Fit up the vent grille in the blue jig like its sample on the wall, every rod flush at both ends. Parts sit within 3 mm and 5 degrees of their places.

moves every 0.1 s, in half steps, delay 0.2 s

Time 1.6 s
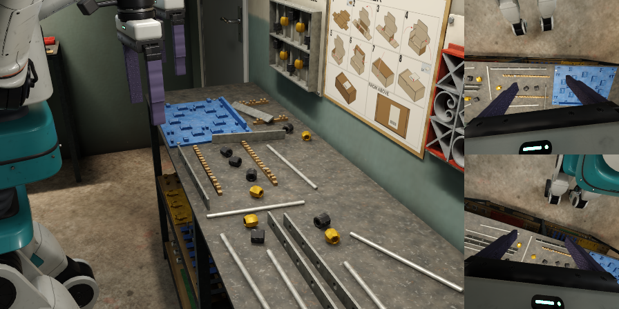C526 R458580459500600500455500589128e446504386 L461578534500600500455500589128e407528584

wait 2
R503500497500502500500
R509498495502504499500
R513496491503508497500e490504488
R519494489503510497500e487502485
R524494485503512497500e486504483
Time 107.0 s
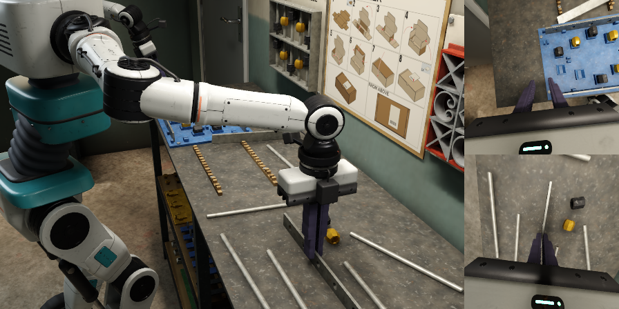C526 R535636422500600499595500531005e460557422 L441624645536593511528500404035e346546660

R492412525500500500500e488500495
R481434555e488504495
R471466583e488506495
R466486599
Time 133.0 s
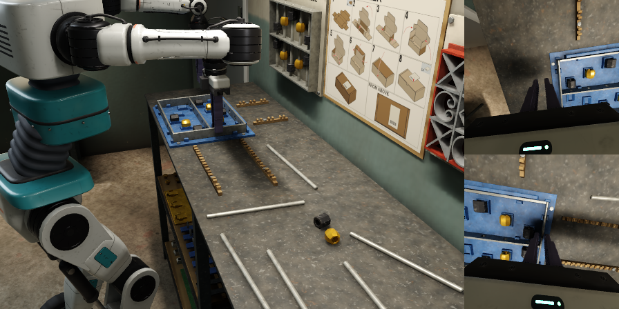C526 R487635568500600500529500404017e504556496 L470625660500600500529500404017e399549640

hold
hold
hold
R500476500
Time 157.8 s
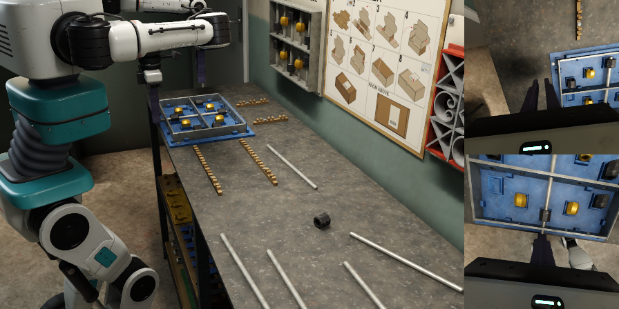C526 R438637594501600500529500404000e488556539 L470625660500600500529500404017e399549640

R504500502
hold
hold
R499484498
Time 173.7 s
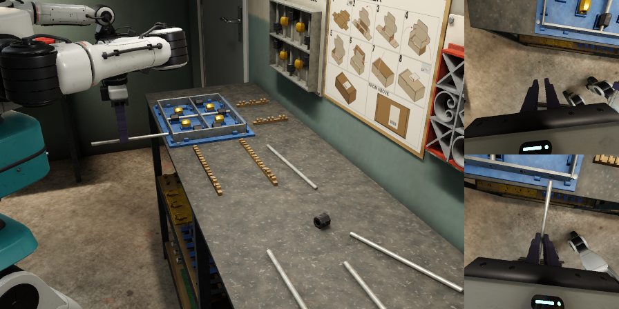C526 R419638557500600500529500404009e464558498 L399625620500600500554500416017e338548576

hold
R505500503499500498505
R511498507
R512498505
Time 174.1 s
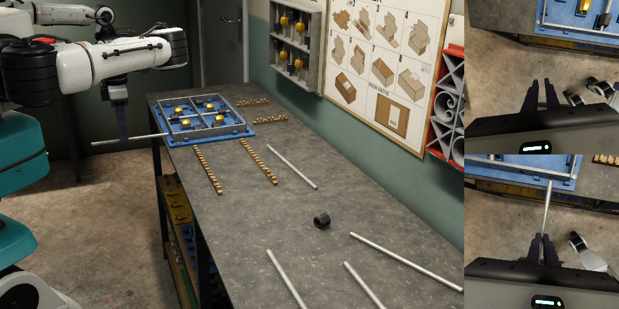C526 R419638557500600500529500404009e464558498 L399625620500600500554500416017e338548576

R511498504
R511500504
R511500504
R507500502
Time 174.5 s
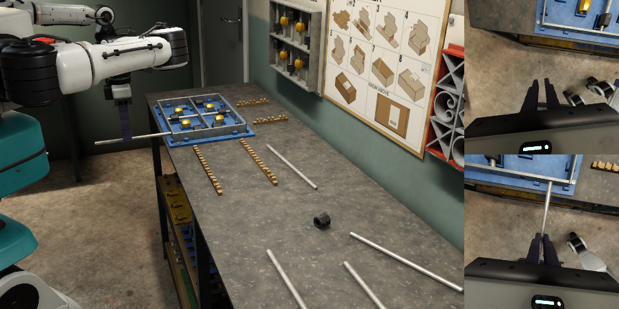C526 R422637558500600500529500404010e464558498 L399625620500600500554500416017e338548576

hold
hold
R518498506
R539498512
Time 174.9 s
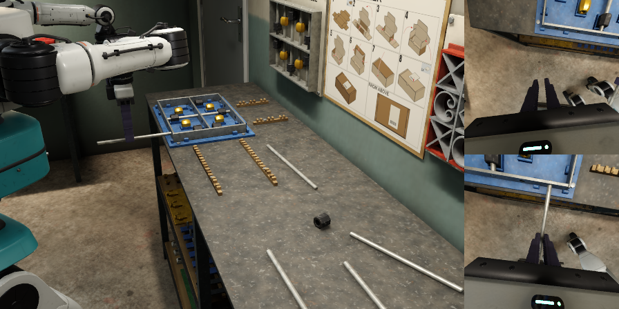C526 R422637559500600500529500404010e465558498 L399625620500600500554500416017e338548576

R549498514500502500500
R549500514
R547500515
R547500515
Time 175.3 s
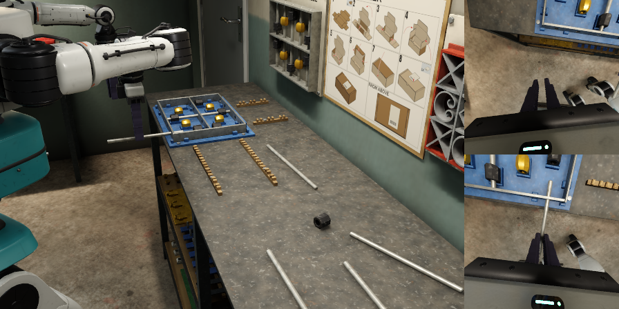C526 R432637561500600500528499404010e467558496 L399625620500600500554500416017e338548576

R547498512
R546498514
R539498512
R528500508
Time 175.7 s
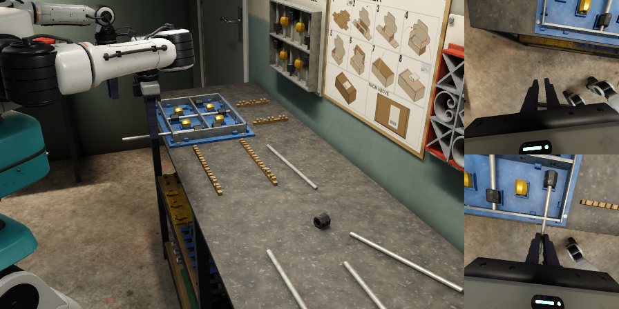C526 R442637564500600500528500404010e468558495 L399625620500600500554500416017e338548576

R524500506
R521500506
hold
hold
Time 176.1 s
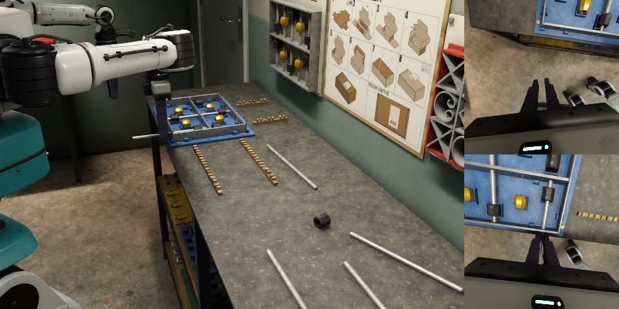C526 R448637566500600500528500404010e468558495 L399625620500600500554500416017e338548576

R500498500
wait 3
R500500500500500500510
hold
hold
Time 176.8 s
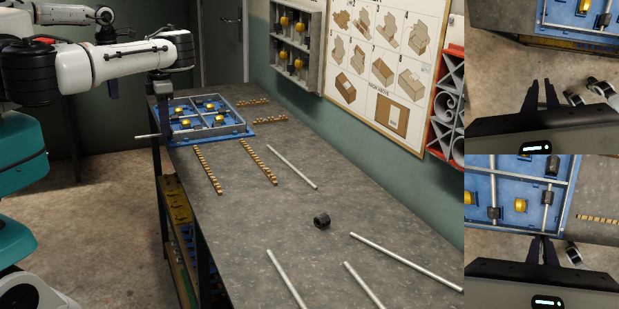C526 R448637566500600500528500404010e468558495 L399625620500600500554500416017e338548576

hold
R490492498500500500481
R472478492
R446476486
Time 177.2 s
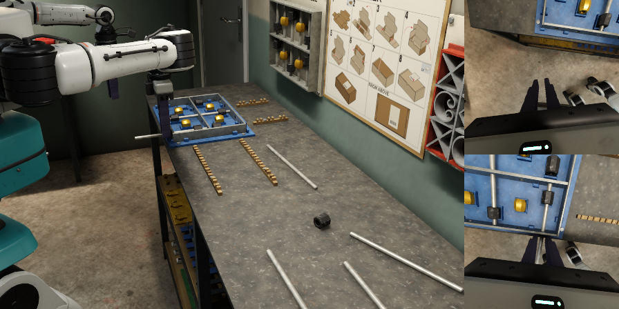C526 R448637566500600500528500404020e468558495 L399625620500600500554500416017e338548576

R420486477
R404496471
R403502470
R428512477
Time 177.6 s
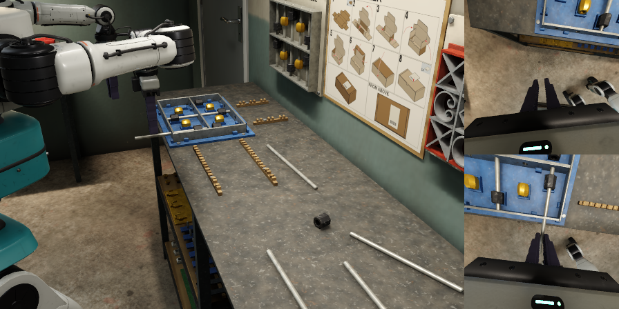C526 R434633562501600500528500404000e467556496 L399625620500600500554500416017e338548576

R468526490
R510526502
R535512510
R550502515
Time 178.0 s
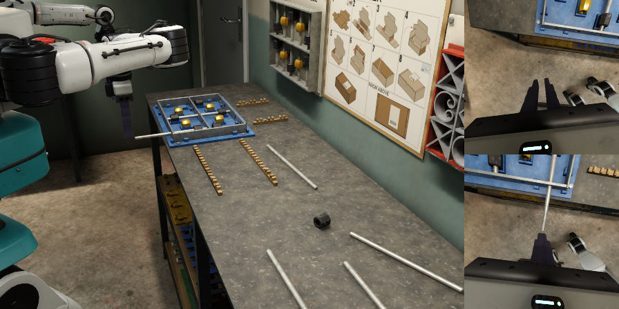C526 R422637558501600500528499404000e465558498 L399625620500600500554500416017e338548576

R560500518
R564500519
R561500519
R551500514
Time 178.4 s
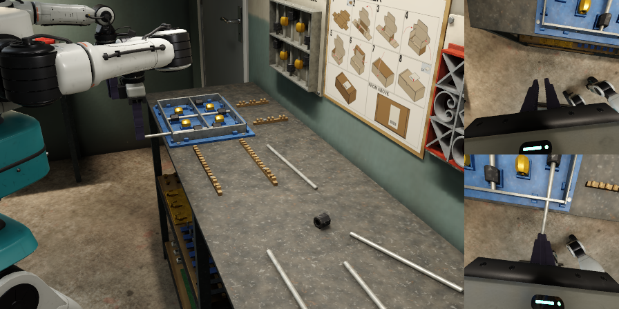C526 R434638562500600500528499404000e467558496 L399625620500600500554500416017e338548576

R537500510
R528500508
R525500508
R525500508
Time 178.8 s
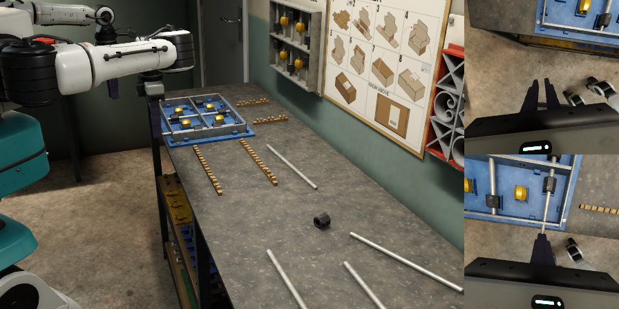C526 R444638565500600500528500404000e468558495 L399625620500600500554500416017e338548576

R522500507
R515500505
R507500502
hold
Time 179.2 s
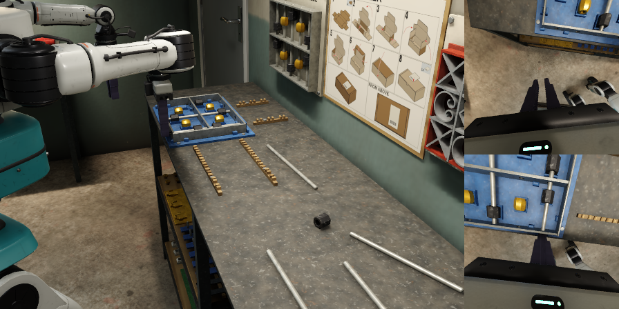C526 R449638566500600500528500404000e468559495 L399625620500600500554500416017e338548576

hold
R497476500
R495454494500500500522
R502444469500506500500
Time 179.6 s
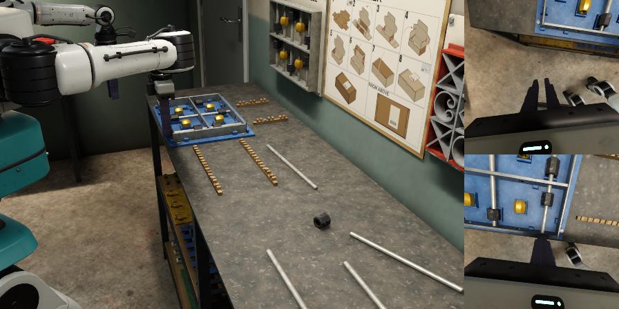C526 R449636566500600500528500404000e469558495 L399625620500600500554500416017e338548576

R516450439500516500500
R532468417500524500500
R542488407498526501500e564482414
R545496401498528501500
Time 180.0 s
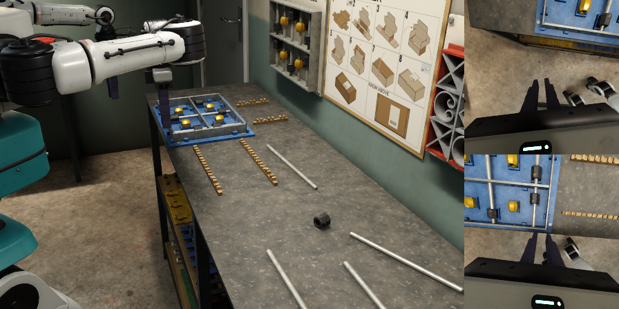C526 R452626555501600501518500402022e478552485 L399625620500600500554500416017e338549576

R546498400498528501500
R546498400498528501500
R546496400498528501500
R546496400497528500500
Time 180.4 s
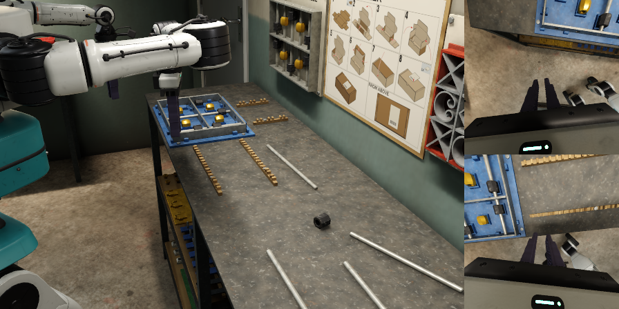C526 R462625534500600501497501400022e490550464 L399625620500600500554500416017e338548576

R546498400497528500500
R548498402497528500500
R548498402498528501500
R546498400498526501500
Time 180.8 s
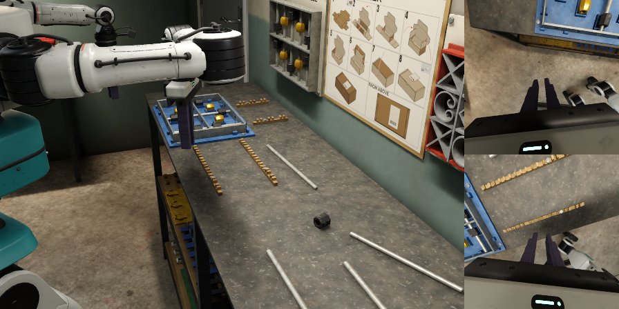C526 R472624512501600501476501403022e495550440 L399625620500600500554500416017e338548576

R545500401498526501500
R546500403497528500500
R546500403497528500500
R546500403499528498500
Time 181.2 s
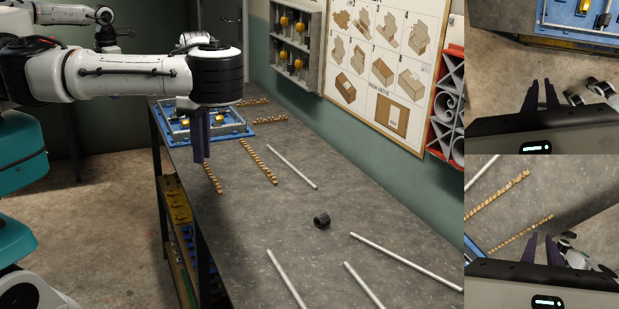C526 R482624490500600500457500410022e492552416 L399625620500600500554500416017e338548576

R546500403500528500500
R548500402500528500500
R545502401497526500500e447510422
R545504401497526500500e444514432
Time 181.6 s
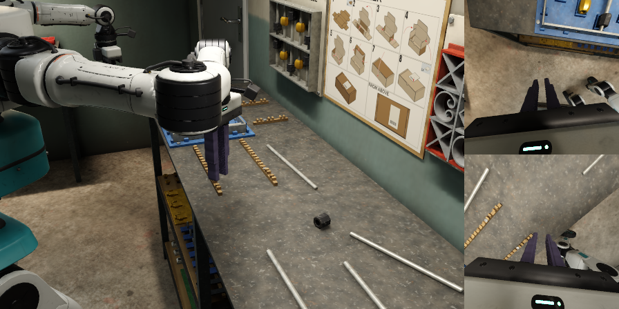C526 R493624469500600501438501421022e482553394 L399625620500600500554500416017e338548576

R546504403500528500500e443514436
R546502403500528500500e445510445
R546504403497528500500e450506453
R548504402497528500500e456504464
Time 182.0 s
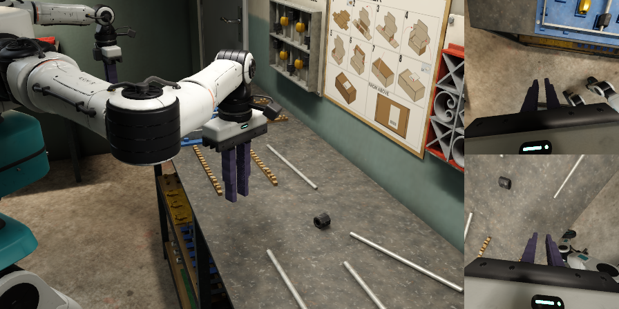C526 R503624447500600501423500436022e469556379 L399625620500600500554500416017e338548576

R548504402499528498500e456506467
R546504403499526498500e461508473
R546504403499526498500
R545506404499526498500
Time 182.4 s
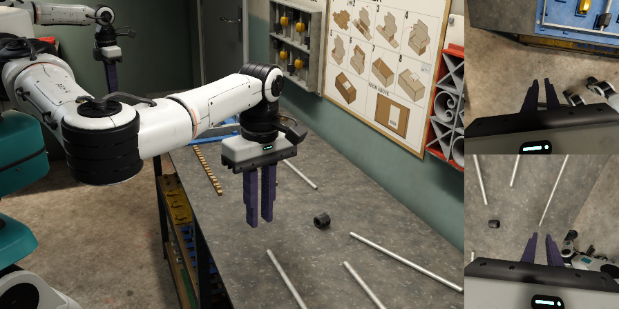C526 R513625426500600501412500453022e460558372 L399625620500600500554500416017e338548576

R540506414499526498500
R527518443498518501500
R515528471500508500500e501510502
R507520489499502498500e500506500
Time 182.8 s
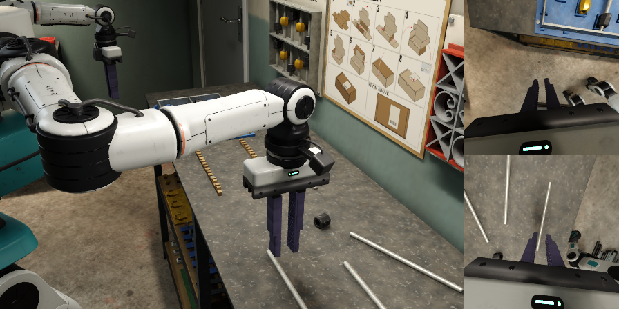C526 R521627408499600501405500469022e456557370 L399625620500600500554500416017e338548576

Re500502500
hold
hold
R498518504
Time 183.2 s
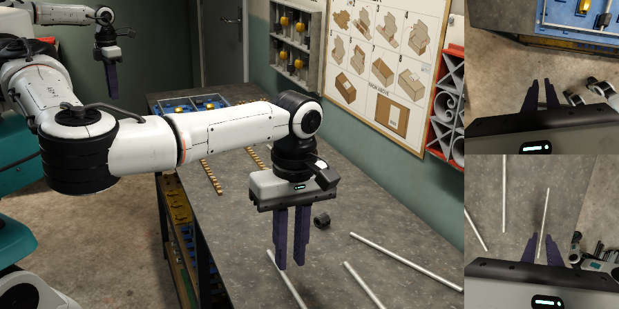C526 R522630407500600500404500470022e456558370 L399624620500600500554500416017e338548576

R498536507500502500500
R498544504
R498542501
R500536500
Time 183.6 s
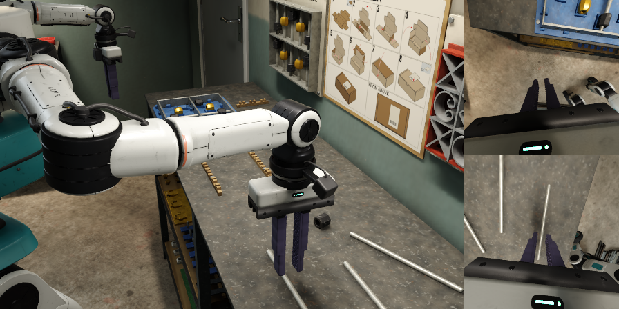C526 R521636408500600500404500471022e457558371 L399625620500600500554500416017e338548576

R500528500499500498500
R500514500
R500504500
R500504500500500500478e496508498
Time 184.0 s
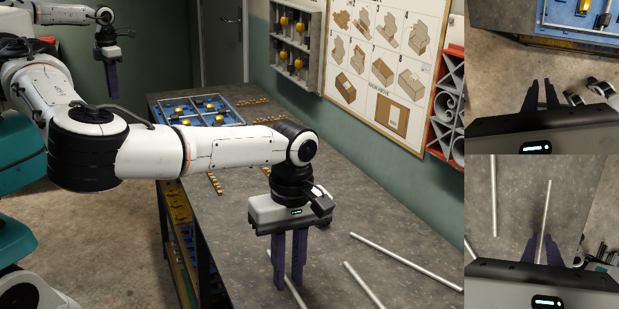C526 R521642408500600499404500471022e458558371 L399625620500600500554500416017e338548576

hold
hold
hold
hold
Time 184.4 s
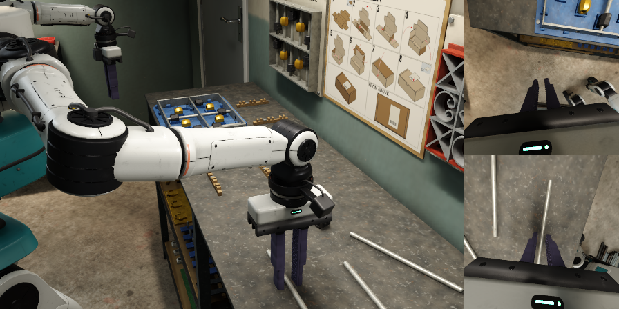C526 R521642408500600499404500471022e458559371 L399625620500600500554500416017e338548576

hold
hold
hold
hold
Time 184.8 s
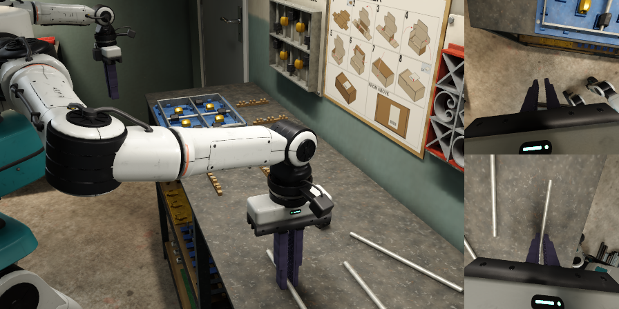C526 R521642408500600499404500471009e457559371 L399625620500600500554500416017e338548576

hold
R503478500
R501452504
R489430518501496502500
R476422536501490502500e495500497
R458448562500482500500
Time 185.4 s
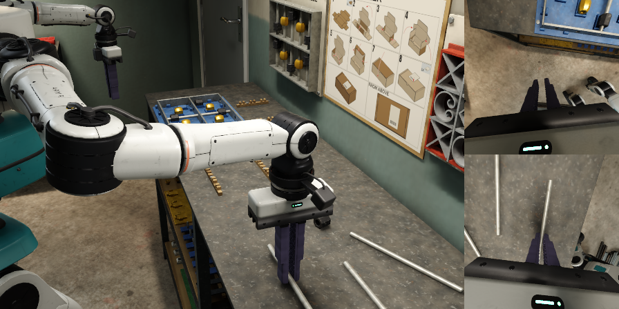C526 R521635408500600500404500471009e456558370 L399625620500600500554500416017e338548576

R445478584500476500500
R440494593498474501500
R440496593501474502500e526502518
R440496593501474502500e532506522
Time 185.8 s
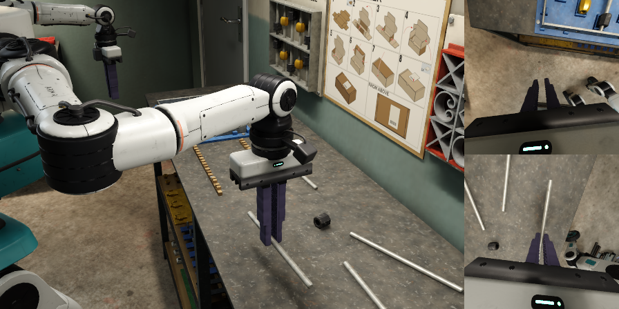C526 R511626423501600499410501457009e458557371 L399625620500600500554500416017e338548576

R440496593501476502500
R437498593501476502500
R439496594501474502500
R440496593500474500500
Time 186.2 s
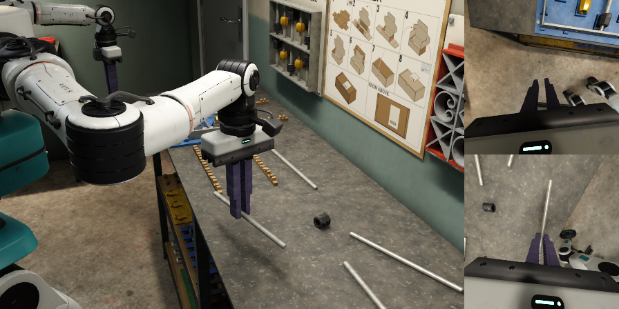C526 R498625443500600499419500441009e466556377 L399625620500600500554500416017e338548576

R440496593501474502500
R439496594501474502500
R439496594501474502500
R440498593500474500500
